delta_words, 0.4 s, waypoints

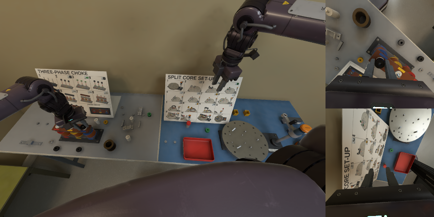R 249 394 401, 0 100 0, 24 0 -97, 33. L -421 577 285, 0 100 0, -87 0 -50, 27. Base. Camera 707, 0 82 57, 100 0 0

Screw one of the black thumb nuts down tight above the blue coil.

R right 0 tipleft 1 L right 1 up 1 cw 49 close 15
